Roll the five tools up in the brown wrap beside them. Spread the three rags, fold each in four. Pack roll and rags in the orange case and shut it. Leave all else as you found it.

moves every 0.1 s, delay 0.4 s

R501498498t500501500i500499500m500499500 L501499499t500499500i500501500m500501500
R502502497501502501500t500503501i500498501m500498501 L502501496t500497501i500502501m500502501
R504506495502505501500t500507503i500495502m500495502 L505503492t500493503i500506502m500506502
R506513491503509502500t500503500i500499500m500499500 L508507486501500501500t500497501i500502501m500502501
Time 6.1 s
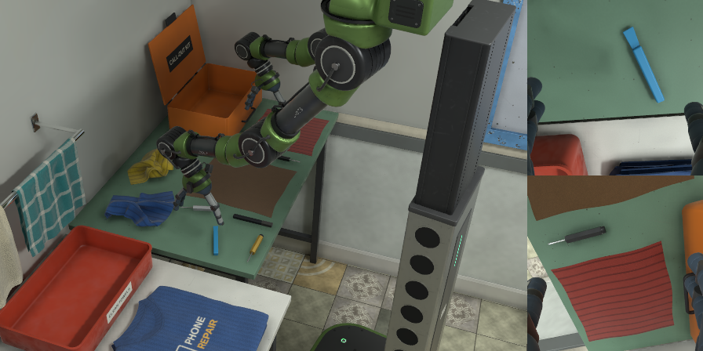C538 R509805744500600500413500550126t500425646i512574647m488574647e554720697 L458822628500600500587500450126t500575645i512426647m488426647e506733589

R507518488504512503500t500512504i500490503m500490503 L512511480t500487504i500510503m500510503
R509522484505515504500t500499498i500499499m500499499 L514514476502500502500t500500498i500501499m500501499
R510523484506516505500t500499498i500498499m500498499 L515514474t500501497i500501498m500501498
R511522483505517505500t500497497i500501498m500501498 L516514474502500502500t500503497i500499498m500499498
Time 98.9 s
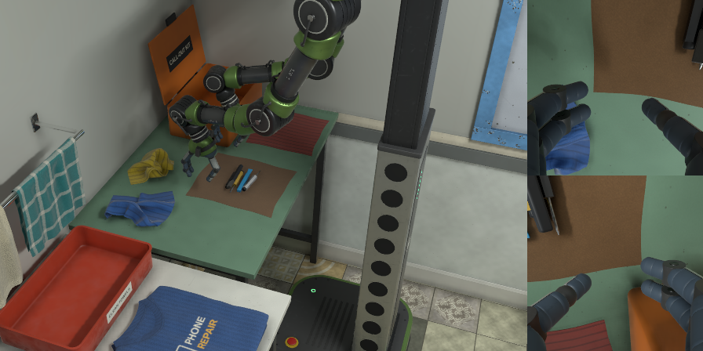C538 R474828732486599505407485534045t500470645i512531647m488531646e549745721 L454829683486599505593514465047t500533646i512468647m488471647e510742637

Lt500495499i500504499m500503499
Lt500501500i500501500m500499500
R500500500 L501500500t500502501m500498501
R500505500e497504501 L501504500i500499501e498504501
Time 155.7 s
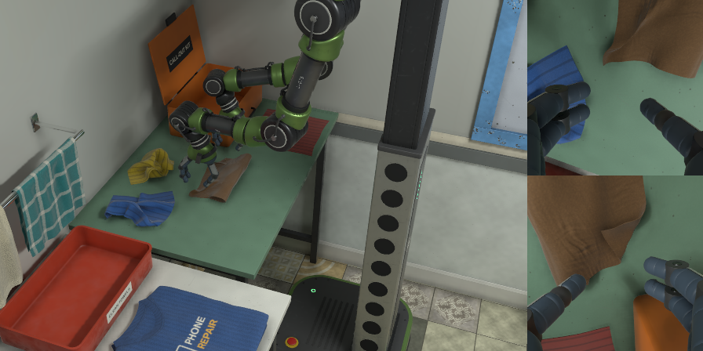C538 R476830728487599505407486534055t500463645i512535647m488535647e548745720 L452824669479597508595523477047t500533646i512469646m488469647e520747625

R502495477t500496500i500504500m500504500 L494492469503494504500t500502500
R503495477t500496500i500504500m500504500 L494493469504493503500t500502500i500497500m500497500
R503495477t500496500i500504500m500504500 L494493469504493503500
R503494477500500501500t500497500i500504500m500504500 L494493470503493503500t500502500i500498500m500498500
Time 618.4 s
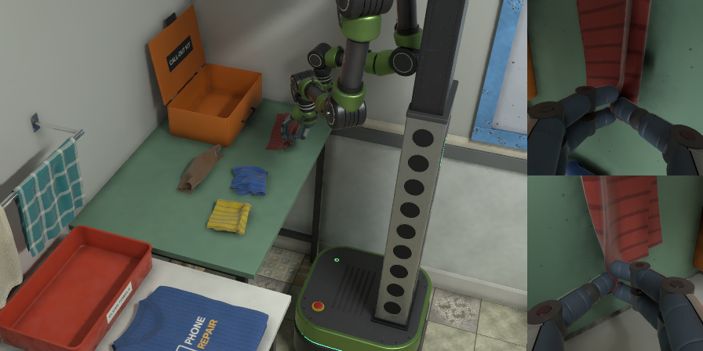C538 R547836799455587520418451529000t500492644i512504646m488503646e625755745 L529837749454587517582549470000t500506642i512494644m488495644e565757666

L503502498
hold
hold
R499499500
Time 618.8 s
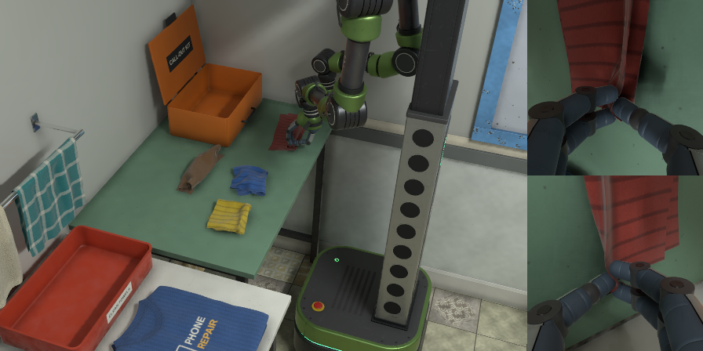C538 R551841797457588519417453529000t500492644i512504646m488503646e627754744 L533841748455588516583547469000t500506642i512494644m488495644e565757665

R498499500
R496498501500500501500
R494498501
R493498501501499502500 L499500500
R493499501
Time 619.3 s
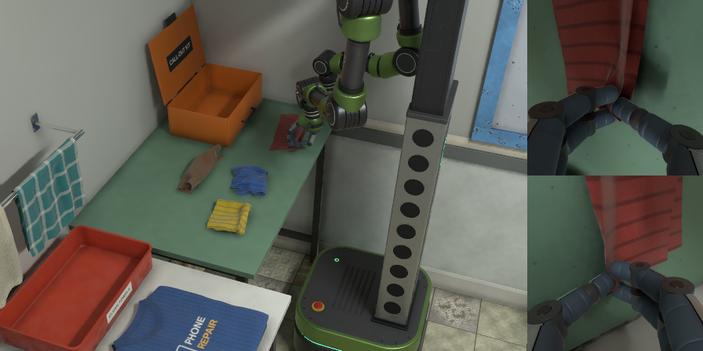C538 R552842797457588519417453529000t500492644i512504646m488503646e627754744 L534842747456588516583547469000t500506642i512494644m488495644e565757665

R493500501502498502500
R493501501502498502500
R494501500502498502500
R496501500 L499499499
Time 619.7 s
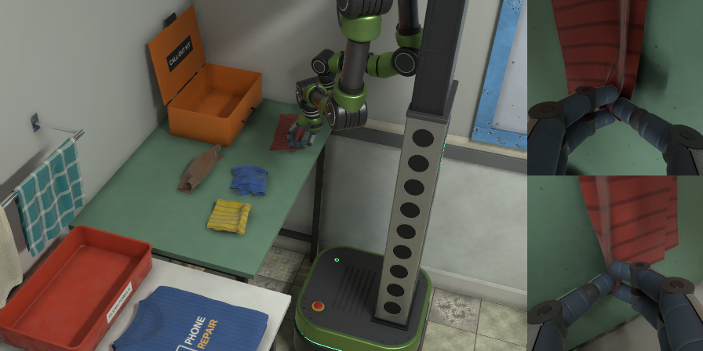C538 R550841798456588520417452529000t500492644i512504646m488503646e626755744 L534842747456588516583547469000t500506642i512494644m488495644e565757665

hold
hold
R500499499 L501500500
L501500500
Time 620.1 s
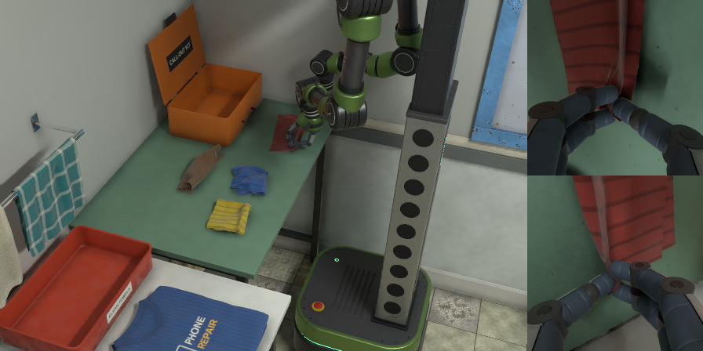C538 R547842798453586520418449526000t500492644i512504646m488503646e626755745 L534842748456588516583547469000t500506642i512494644m488495644e565757665

hold
hold
hold
Rt500515492i500490494m500489494 Lt500491496i500508497m500507497
Rt500504497i500500498m500500498 Lt500500501i500499500m500499500
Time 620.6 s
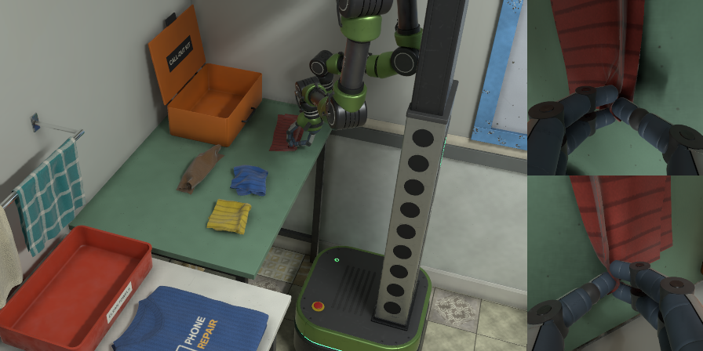C538 R547842798453586521418449525000t500492644i512504646m488503646e626755746 L534842748456588516583547469000t500506642i512494644m488495644e565757665

Rt500494501i500509501m500510501 Lt500508503i500493502m500492502
Rt500492502i500511502m500511501 Lt500510503i500491502m500491502
Rt500491502i500511502m500511501 Lt500511503i500492502m500492502
Rt500496501i500505500m500505500 Lt500510503i500496501m500496501
Lt500509502
Rt500498500i500502500m500502500 Li500498500m500497500
R502499499500500499500t500495500i500505500m500505500 L501499499500500499500t500504500i500494500m500493500
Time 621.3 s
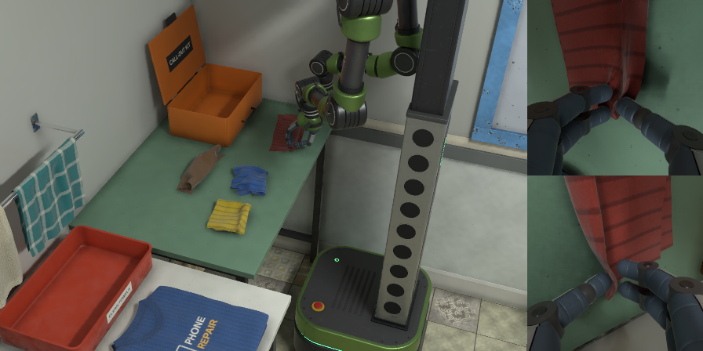C538 R547842798453586521418449525011t500485645i512514647m488514647e625755746 L534841748456588516583547470008t500512644i512486646m488487646e565757665

R503498498499501498500t500498500i500502500m500502500 L504498498499500497500t500500499i500497500m500497500
R506497498498502496500t500494500i500506500m500506500 L506496497498500495500t500504499i500493500m500494500
R507495497497503494500t500498500i500503500m500502500 L508494497498500493500t500501500i500497500m500498500
R508493497496502493500t500494500i500506500m500505500 L508492497498500492500t500504500i500495500m500495500
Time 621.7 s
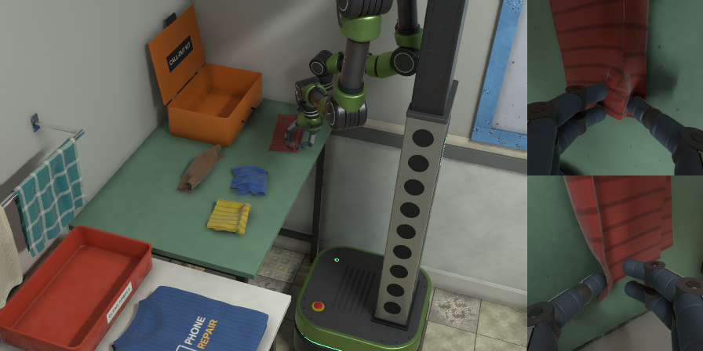C538 R547842798453586521418449525016t500483646i512516646m488516647e625755746 L533842748456588516583547469019t500520646i512484647m488484647e565757665

R508491496496501492500t500498500i500502500m500502500 L508491497497500492500i500498500m500497500
R506490497497501492500t500496500i500504500m500504500 L506490497497500493500t500504500i500496500m500496500
R505489498498501493500t500498500i500502500 L505489498498500494500t500502500i500498500
R502489499498500494500t500497500i500503500m500503500 L502489499499500496500t500502500i500497500m500497500
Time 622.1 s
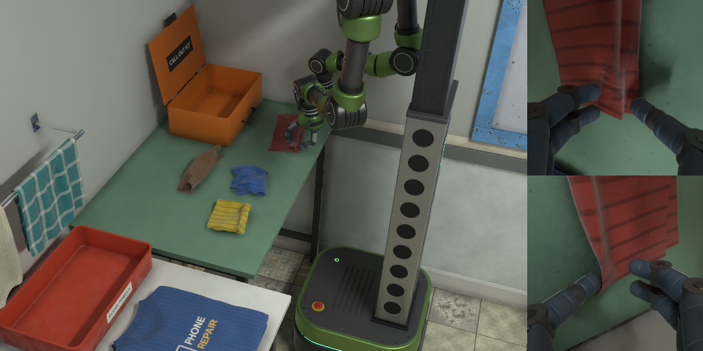C538 R549841798458589519416454528026t500478646i512521647m488521647e625755746 L536841747462591514586541469027t500523645i512478647m488479647e565757665

R501488499498500496500 L500489499t500502500
R498488500499500497500t500498500i500502500m500502500 L498489500i500498500m500498500
R497488500t500498500i500502500m500502500 L497489500t500502500
R496490501500500499500 L497490501500500501500
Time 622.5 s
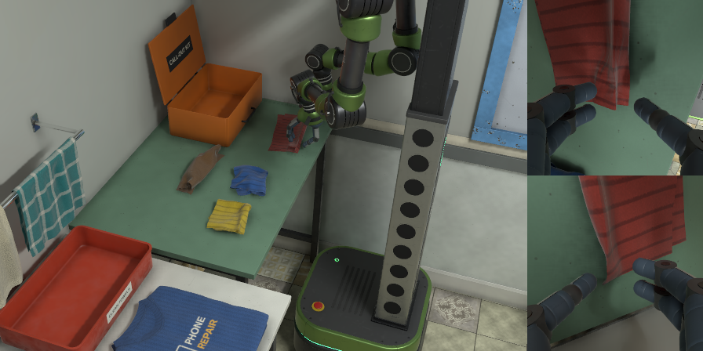C538 R551837797467593516412464531035t500474646i512525647m488525647e623756747 L538837746470595511589532467035t500527646i512474647m488474647e564757666

R497491501500500499500 L497492501
L498495500
L500497499500500501500
R500499499
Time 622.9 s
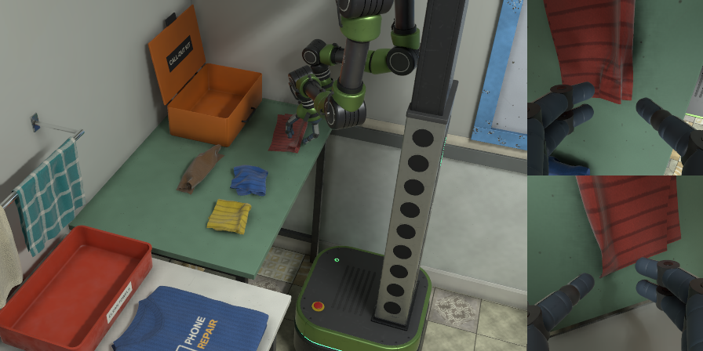C538 R550833797470594515411467532039t500471646i512527647m488527647e622756748 L537834746471595511589531467039t500529646i512473647m488472647e564757666

L501499499
hold
Rt500499500i500501500m500501500 Li500499500m500499500
R500499499500497499500 L498498494
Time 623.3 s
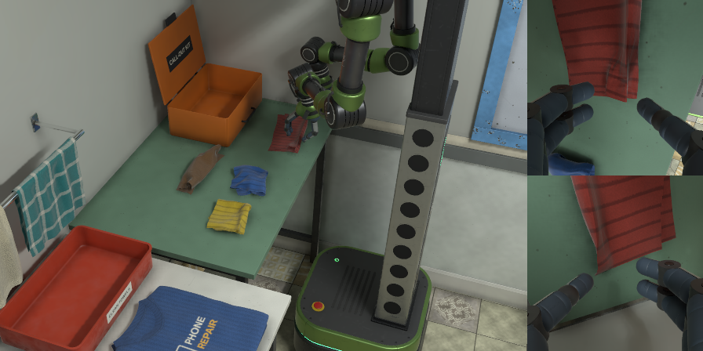C538 R550832797471594515411467532040t500471646i512528647m488528647e621756749 L536832747470595511589532467040t500529646i512473647m488472647e564757666

R499498498501493498500t500498500i500502500m500502500 L494496486t500502500i500498500m500498500
R498497497502488497500 L489493474501500501500i500498500
R498496495503483496500t500498500i500502500m500502500 L484491465501500502500t500502500i500498500m500498500
R497496493503480495500t500498500i500502500m500502500 L482489459501500503500t500502500i500498500m500498500
R496496492503479495500i500502500m500502500 L480489457t500502500i500498500m500498500
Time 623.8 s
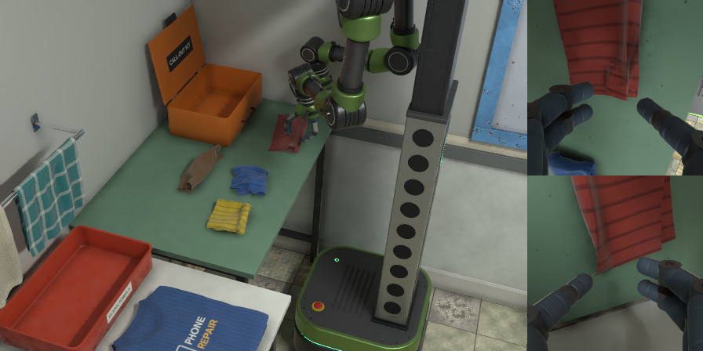C538 R549832797471595514410468530041t500470646i512528647m488528647e621756749 L536831746469595511589533467040t500529646i512472647m488472647e564757665

R496498491503479494500t500498500i500503500m500503500 L480489457500500503500t500502500i500497500m500497500
R496499491503479494500i500502500 L480490458500500503500t500502500
R495500491502479494500t500497500i500503500m500503500 L480491458t500502500
R495500491502479495500i500502500 L481493457501500502500t500502500i500498500m500498500
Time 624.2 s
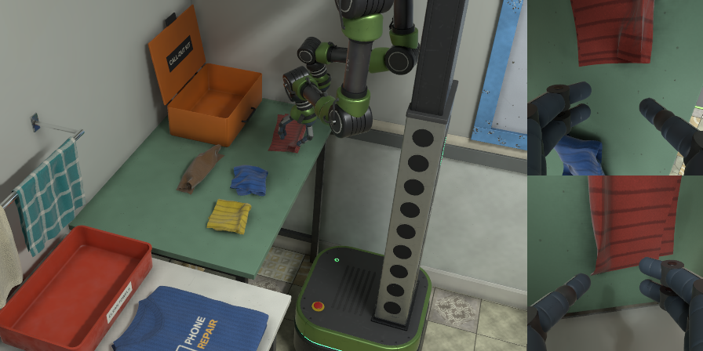C538 R548831795474596511404473507046t500468646i512531647m488531647e621756751 L529828732467594513588535468046t500532646i512469647m488469647e569758654

R495500490502479495500t500497500i500503500m500503500 L480494456501500502500
R496501489502479494500 L481496456500500502500
R496501489502479494500t500497500i500503500m500503500 L480496456500499503500t500501500
R496501490502479494500 L480497457i500499500m500499500
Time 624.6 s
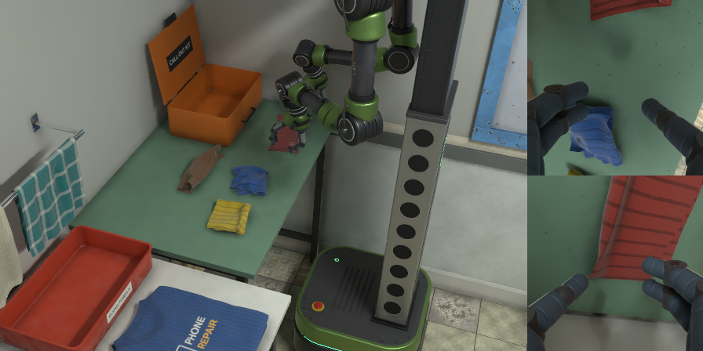C538 R546830793478597508404479484051t500466646i512533647m488533647e620757753 L522825719466593513587537468050t500534646i512467647m488467647e573757647

R495500490502479495500t500497500i500503500m500503500 L480497457t500501500
R495501490502479495500 L480497457500500502500t500501500i500498500m500498500
R495502489502479495500t500497500i500503500m500503500 L480497456t500501500
R494503488501479496500 L480497456500500502500t500502500
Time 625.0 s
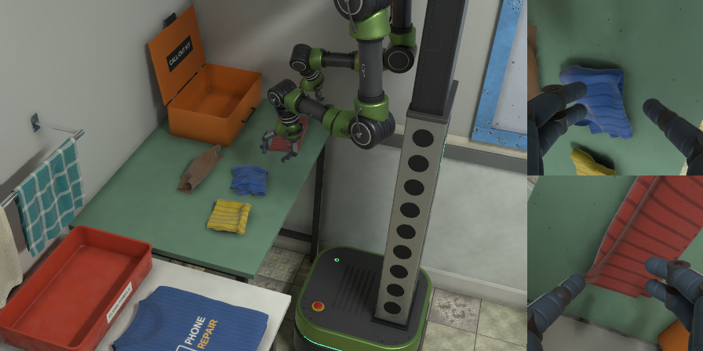C538 R545831789483598505410487459056t500463646i512536647m488536647e619757755 L514823704463592514586539468052t500535645i512466647m488466647e581756642

R494504487501479496500t500498500i500503500m500502500 L481497456500500502500
R494504487500479496500t500498500m500503500 L480496457i500499500m500499500
R494505487500478497500i500502500m500502500 L480496457499500502500
R494505487500478497500t500498500i500502500m500502500 L479496457499499502500t500501500i500498500m500499500
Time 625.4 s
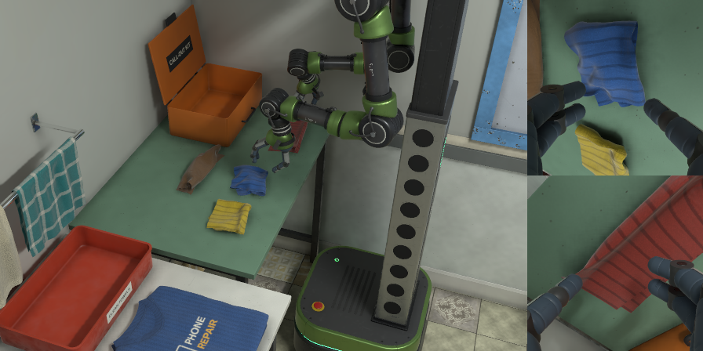C538 R542832785489599503425494434063t500459646i512539647m488539647e618757757 L506822686462591515586541469055t500536645i512465647m488464647e588755645

R494506487500478497500 L480497457500499502500i500499500m500499500
R494505487500479497500t500498500i500502500m500502500 L480497457500499502500t500501500i500498500m500498500
R494505487499479497500i500502500 L480497456500500502500t500501500i500499500
R494505487499479497500t500498500m500502500 L480497457m500499500
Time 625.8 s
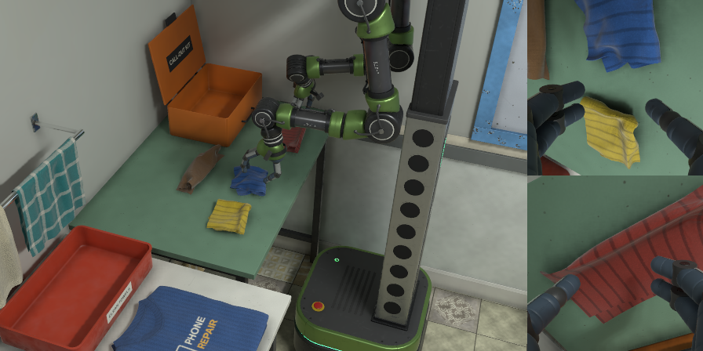C538 R540833781492600501442497419066t500458646i512541647m488541647e618757757 L499821673461591516585542468056t500537645i512464647m488464647e590755649

R495504489500481497500 L483497462
R496503491500485498500 L487497470499500501500
R498502494500491499500 L492498482
hold
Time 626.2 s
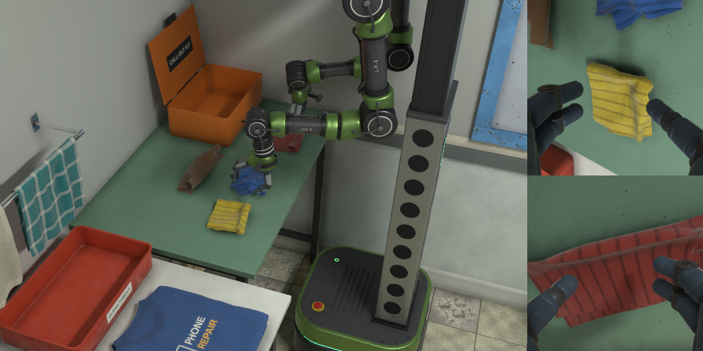C538 R538835776497600499465498406070t500456646i512543647m488543647e617757758 L492820658459590516584544469058t500538645i512463647m488463647e587756655

R500500500500499500500 L500499498500499501500
hold
hold
hold
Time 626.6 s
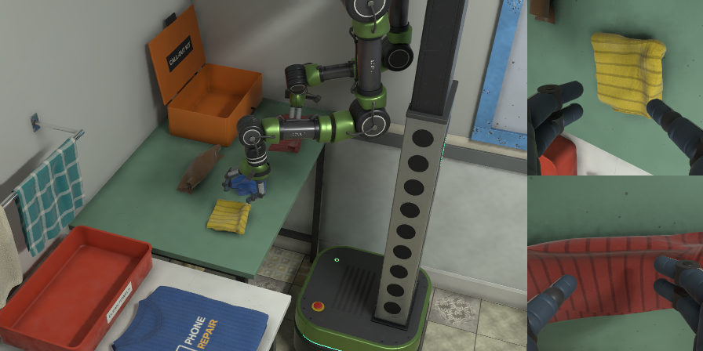C538 R536837773500600499482499402071t500455646i512543647m488544647e617757759 L487820648458589516584545469059t500538645i512463647m488462647e581757657

hold
hold
R501500500 L501500501
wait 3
R502502500
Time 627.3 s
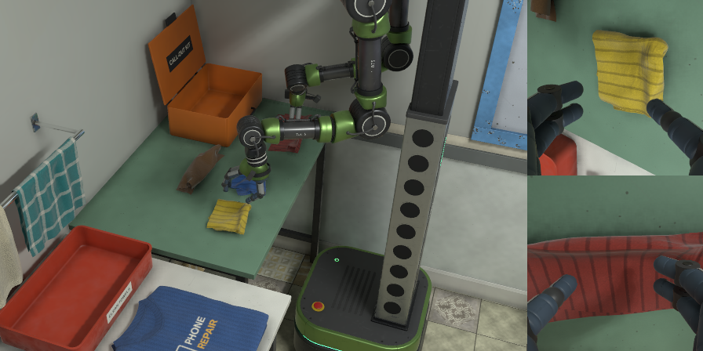C538 R536837773500600499482499402071t500455646i512543647m488544647e616757759 L487820648457589516584546470059t500538645i512463647m488462647e581757657

R503504500
R504507500
R504509500500501500500
R504510500
R504510500500501500500
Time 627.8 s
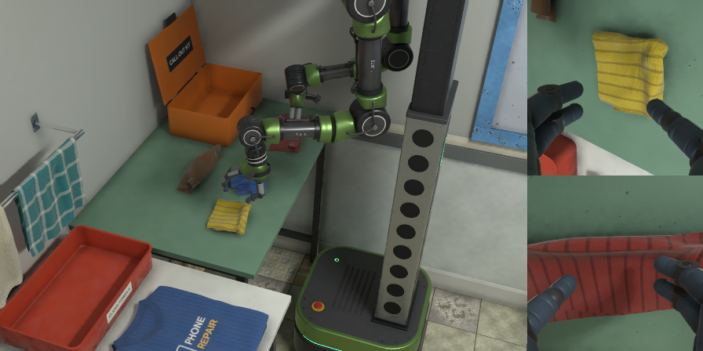C538 R536837773500600499482499402071t500455646i512543647m488544647e616757759 L487820648457589516584546470059t500538645i512463647m488462647e581757657

R503509500
R502508500
R501507500
R501506500
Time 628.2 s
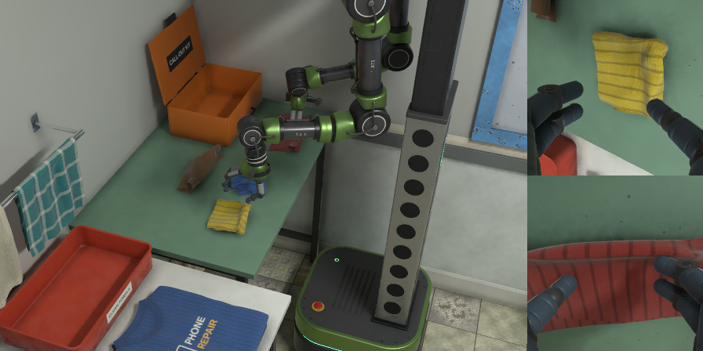C538 R537840773500600499481499402071t500455646i512543647m488544647e616757759 L487820648457589516584546470059t500538645i512463647m488462647e581757657

R501505500
R501503500
hold
R501501500
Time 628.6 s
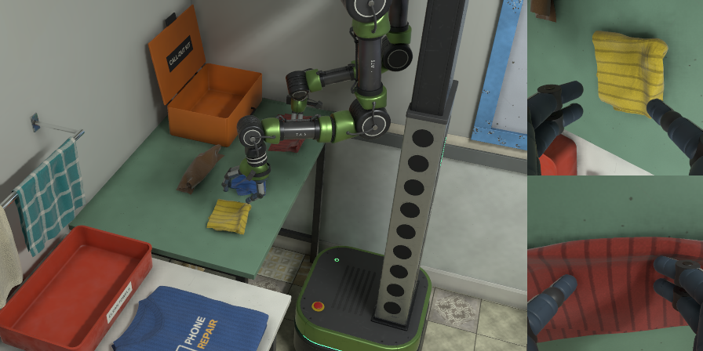C538 R538843773500600499481499402071t500455646i512543647m488544647e616757759 L487820648457589516584546470059t500538645i512463647m488462647e581757657

hold
hold
Rt500504500i500496500m500496500
Rt500505500
Rt500514498i500489499m500489499
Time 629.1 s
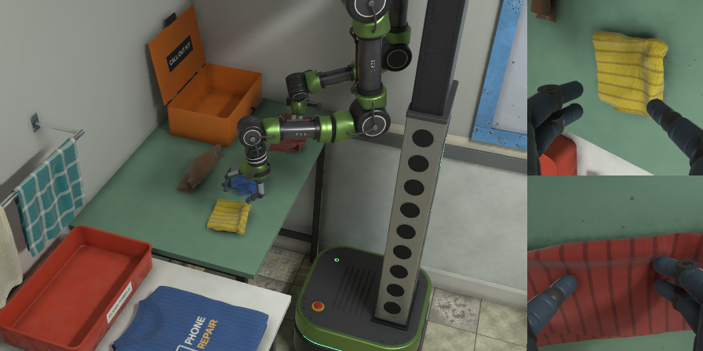C538 R538844773500600499481499402072t500455646i512543647m488544647e615757759 L487820648457589516584546470059t500538645i512463647m488462647e581757657

Rt500522496i500483498m500483498
Rt500523495i500481497m500481497
Rt500517496i500484497m500484497
Rt500508499i500491499m500490499
Rt500499502i500498501m500498501
Rt500490503i500507502m500507502
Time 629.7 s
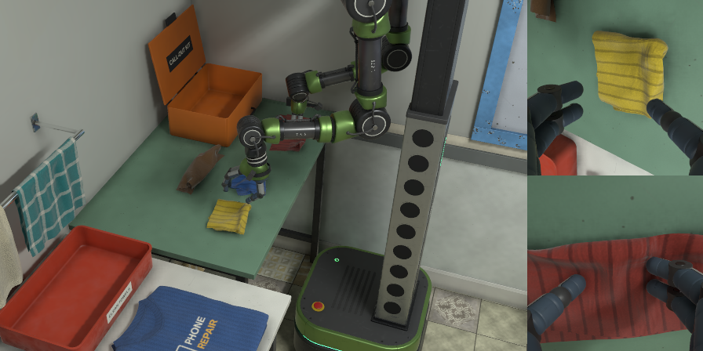C538 R538845773500600499481499402049t500468644i512533646m488534646e615757759 L487820648457589516584546470059t500538645i512463647m488462647e581757657

Rt500486504i500511503m500511503
hold
Ri500507501m500506501
Rt500496501m500505501
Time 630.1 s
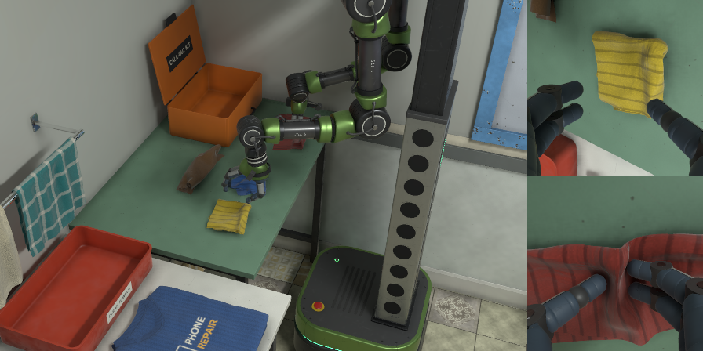C538 R538845773500600499481499402021t500482642i512520644m488520644e615757759 L487820648457589516584546470059t500538645i512463647m488462647e581757657

Ri500504500
Rt500503500i500497500m500498500
Rt500508498i500494499m500494499
Rt500516495i500488497m500488497
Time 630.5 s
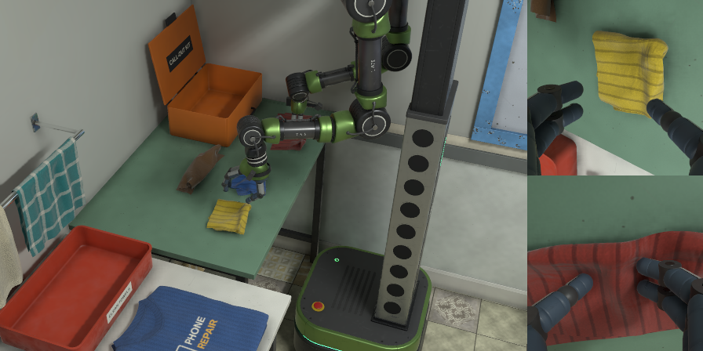C538 R538845773500600499481499402041t500470645i512529646m488528646e615757759 L487820648457589516584546470059t500538645i512463647m488462647e581757657

Rt500521492i500483495m500483495
Rt500515495i500487497m500487497
Rt500504500i500495500m500495500
Rt500497504i500500502m500500502
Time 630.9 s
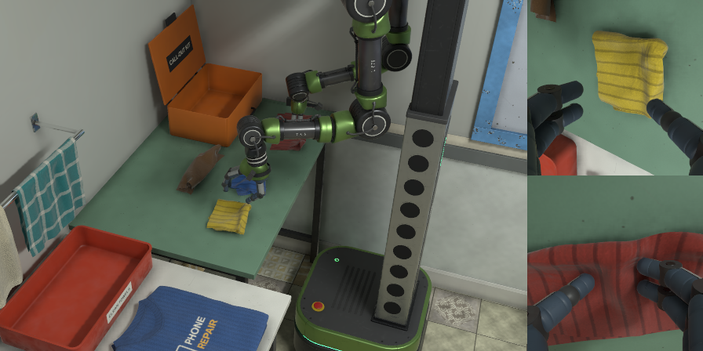C538 R538845773500600499481499402035t500474645i512527646m488526646e615757759 L487820648457589516584546470059t500538645i512463647m488462647e581757657

Rt500495504i500502502
Rt500496503i500502502m500502502
hold
Rt500498501
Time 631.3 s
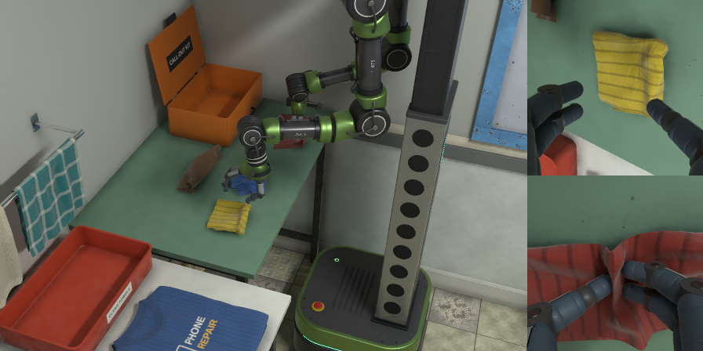C538 R538845773500600499481499402007t500489640i512514643m488513643e615757759 L487820648457589516584546470059t500538645i512463647m488462647e581757657

Rt500498501i500501501
Rt500499501
Rt500503500i500498500m500498500
Rt500507498i500495499m500495499
Rt500513495i500490497m500490497
Rt500517492i500486495m500486495
R500501500t500514493i500488495m500488495
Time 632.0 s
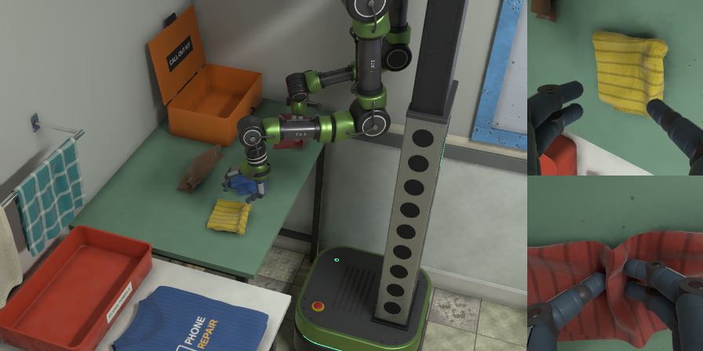C538 R538845773500600499481499402015t500484645i512516646m488515646e615757759 L487820648457589516584546470059t500538645i512463647m488462647e581757657

Rm500488495
Ri500489496
hold
hold
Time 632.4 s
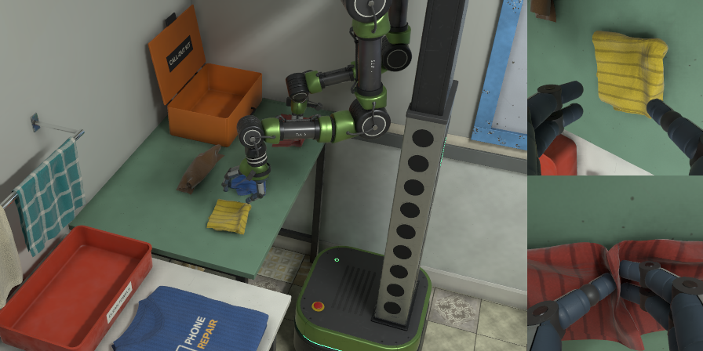C538 R538845773500600499481499402000t500493642i512510644m488510644e615757759 L487820648457589516584546470059t500538645i512463647m488462647e581757657

hold
hold
R501497500500500502500
R501492499501500503500
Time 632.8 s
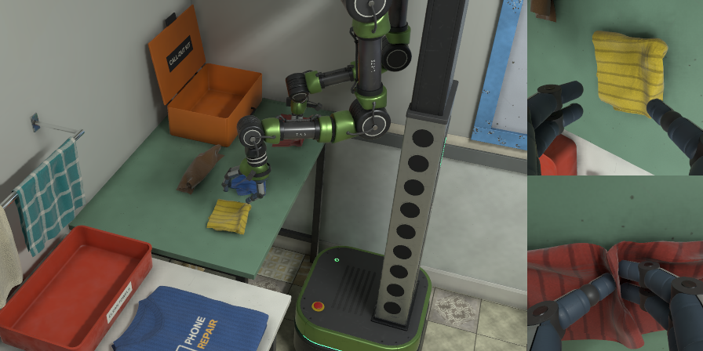C538 R538845773500600499481499402000t500493642i512510644m488510644e615757759 L487820648457589516584546470059t500538645i512463647m488462647e581757657

R502486498502500505500 L501499500
R501482498503500507500
R501480497504501508500
R500479497503501508500
R499479496503501507500
R498480495502501506500
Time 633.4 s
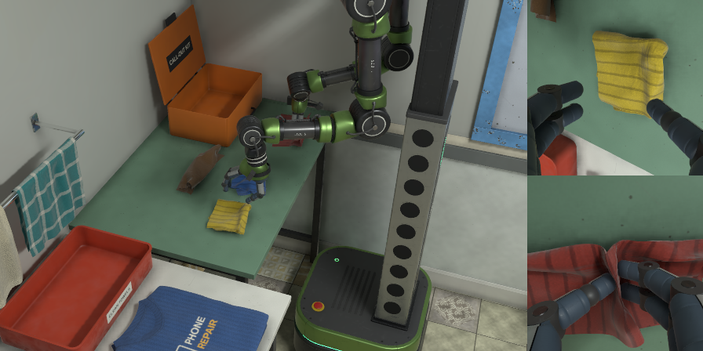C538 R538842773496600501481500402000t500493642i512509644m488510644e619757759 L487820648457589516584546470059t500538645i512463647m488462647e581757657

R498480493502502506500
R498480493502502506500
R497481492502502506500
R497481492501502505500
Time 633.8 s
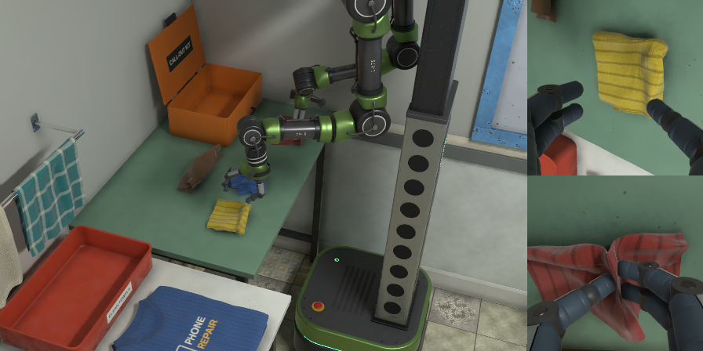C538 R537836772487599504480502402000t500493642i512509644m488510644e623756760 L487820648457589516584546470059t500538645i512463647m488462647e581757657

R496482491501503504500
R495482491501502504500
R494483490502502503500
R493484488502502503500
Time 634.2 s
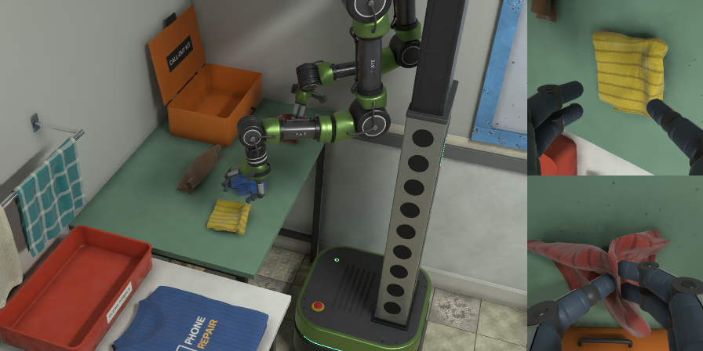C538 R536829770480598507477503403000t500493642i512509644m488510644e626756762 L487820648457589516584546470059t500538645i512463647m488462647e581757657

R493485487502503502500
R493485487502503502500
R492485487502503502500
R492485488502503502500
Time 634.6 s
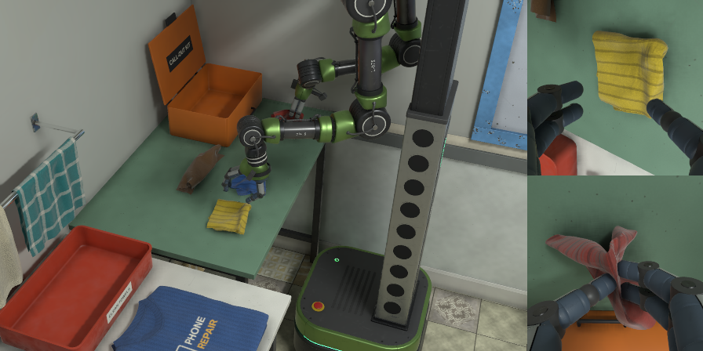C538 R534821766476596510474504403000t500493642i512509644m488510644e626756763 L487820648457589516584546470059t500538645i512463647m488462647e581757657

R494488490
R496491492501502501500
R498494495
hold
